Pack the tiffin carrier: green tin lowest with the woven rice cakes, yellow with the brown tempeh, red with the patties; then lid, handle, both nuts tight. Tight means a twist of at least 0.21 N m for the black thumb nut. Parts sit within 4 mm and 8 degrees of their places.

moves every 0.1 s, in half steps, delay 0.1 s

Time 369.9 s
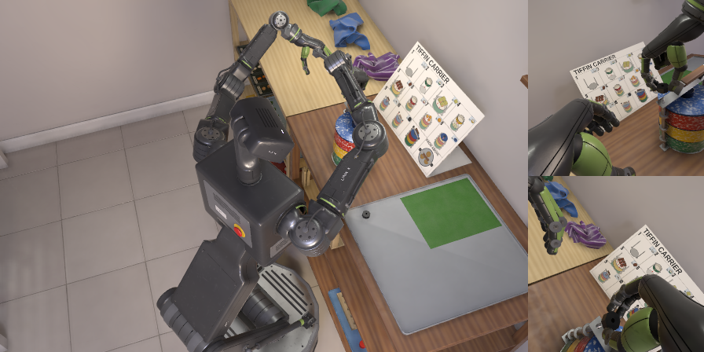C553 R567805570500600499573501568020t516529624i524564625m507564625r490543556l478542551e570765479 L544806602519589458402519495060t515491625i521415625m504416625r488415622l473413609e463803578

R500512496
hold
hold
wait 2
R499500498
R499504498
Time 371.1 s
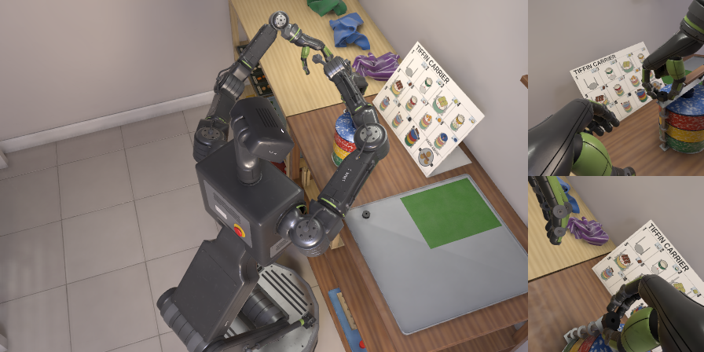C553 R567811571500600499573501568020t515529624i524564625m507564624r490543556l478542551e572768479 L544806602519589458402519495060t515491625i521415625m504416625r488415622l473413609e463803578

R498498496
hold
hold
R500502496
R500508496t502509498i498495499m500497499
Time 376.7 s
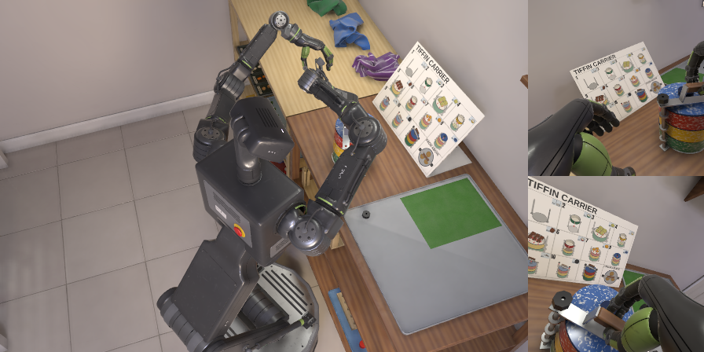C553 R564810550516598514598486486014t515531624i524560626m507560625r490540566l479539559e568761479 L544806602519589458402519495060t515491625i521415625m504416625r488415622l473413609e463803578

Rr500500497
Ri499491497m500490496r500500497l501501497
R501498497498500501500r500500497
R502494499494500502500r500500497l500500498
R503488501489498505500r500500497l500500498
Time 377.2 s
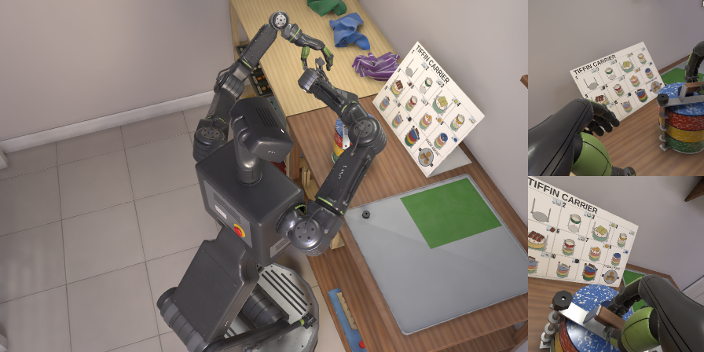C553 R564810550515598513598486486013t515532624i524560625m507560625r490540561l479540555e568761479 L544806602519589458402519495060t515491625i521415625m504416625r488415622l473413609e463803578

R505482507481496506500
R508478509475492507500r500501498l500501498
R513476510473482507500
R518480507477474508500
R521486504485470506500m499490495r500501499l500501499
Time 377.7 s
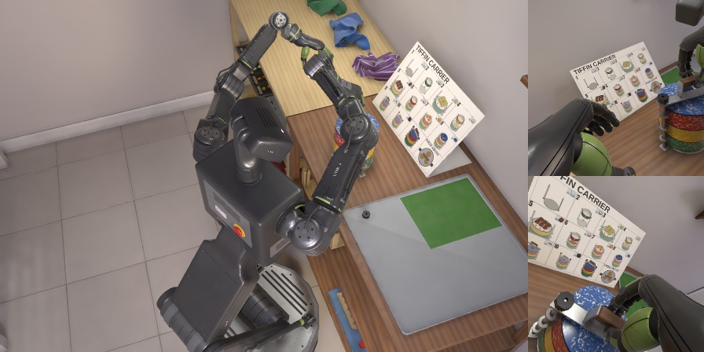C553 R566806552510599493600490498013t515532624i524560625m507560626r490541558l479541552e563761482 L544806602519589458402519495060t515491625i521415625m504416625r488415622l473413609e463803578

R522490501493472503500
R515494500496478502500
R508496499500484500500t502518495r499501499l500500499
hold
hold
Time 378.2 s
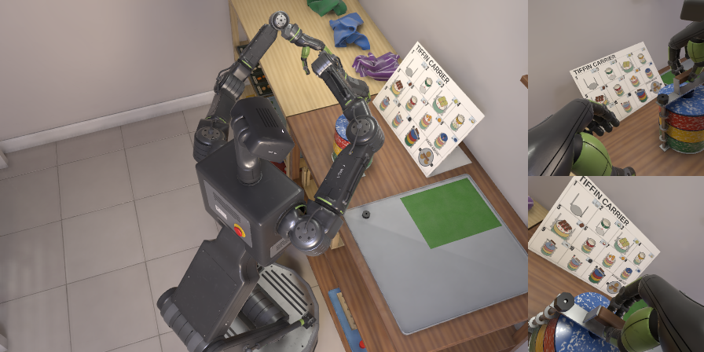C553 R571805553509599489598493519013t515532624i524560625m507560625r490542556l478542551e566760480 L544806602519589458402519495060t515491625i521415625m504416625r488415622l473413609e463803578

hold
R500498496
hold
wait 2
R501496497497498499500
R502494499495494498500
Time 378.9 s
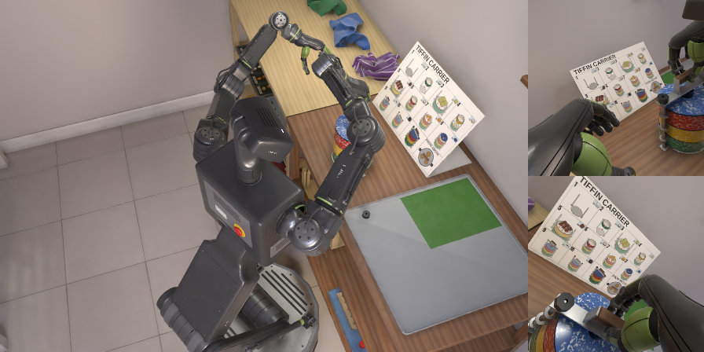C553 R571805553509599490598493519013t515532625i524560625m507560625r490542556l478542551e567760479 L544806602519589458402519495060t515491625i521415625m504416625r488415622l473413609e463803578

R504494500497490499500
R508496499500488500500
R509498496500488500500
R506498498500492500500e509512501
R503498497500496500500
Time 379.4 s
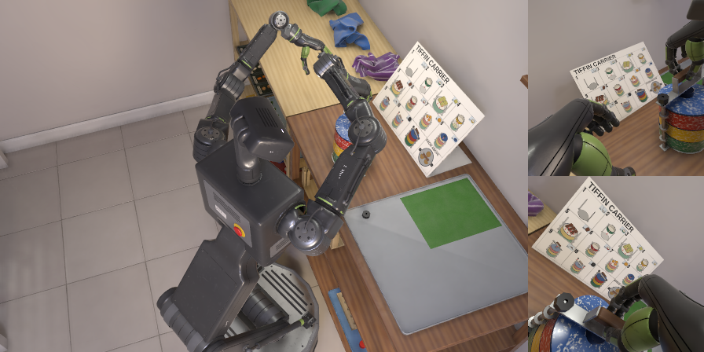C553 R572804554511599488596492528013t515532625i524560625m507560625r490542556l478542551e568760478 L544806602519589458402519495060t515491625i521415625m504416625r488415622l473413609e463803578

hold
hold
hold
Rt502518494i499493498r500501500
hold
hold
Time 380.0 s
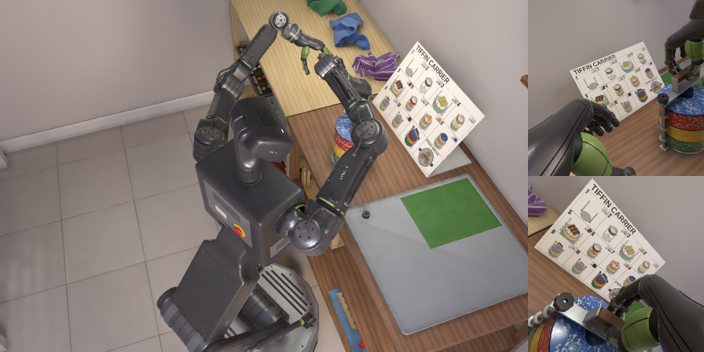C553 R572804554511599488595492529013t515532625i524560625m507560625r490543556l478542551e569761478 L544806602519589458402519495060t515491625i521415625m504416625r488415622l473413609e463803578

R499498494503500501500
R499500492505500502500
R501502491508500503500
R503502492508502503500
R503502492505502502500
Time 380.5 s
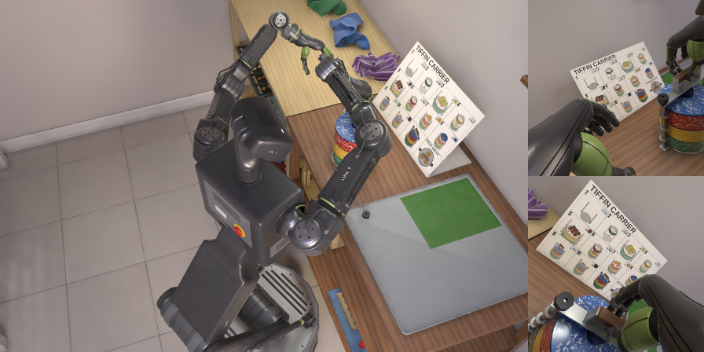C553 R573805553510599492595493529013t515532625i524560625m507560625r490543556l478542551e571762476 L544806602519589458402519495060t515491625i521415625m504416625r488415622l473413609e463803578

R501502493505500502500
hold
hold
hold
R500500496503500501500
R501502493508500503500
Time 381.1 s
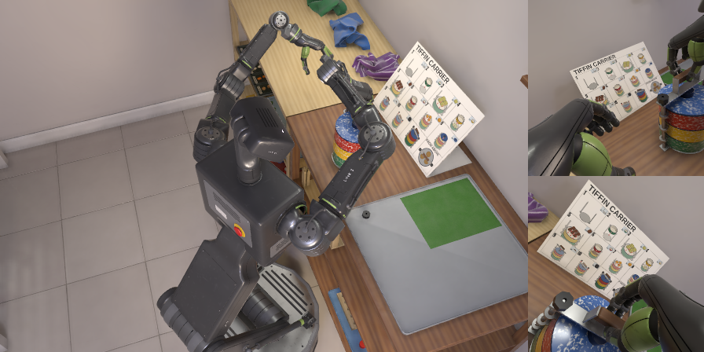C553 R573806553508600495596493529013t515532625i524560625m507560625r490543556l478542551e574762475 L544806602519589458402519495060t515491625i521415625m504416625r488415622l473413609e463803578

R503502492508500503500
R503502492506500504500t501514496i499494498m499492496
Rt500505499i500498500m500497499
R500500496t500499500i500501500m500501500
R498500496502500499500t500497500i500503500m500503500
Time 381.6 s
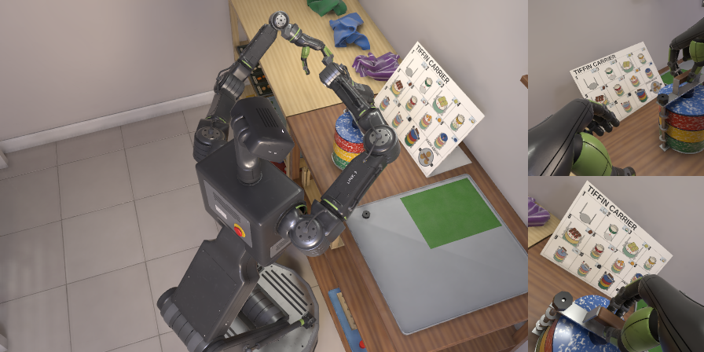C553 R573807552505600501596495529014t515531625i524560626m507560625r490543556l478542551e577763472 L544806602519589458402519495060t515491625i521415625m504416625r488415622l473413609e463803578

Rt500495500i500505500m500505500
R500498496t500491499i500510499m500510499r500499502l501498504
Rt500494500i500508500m500508500r500498506l500499503
Rm500504500r500499504l501498506
hold
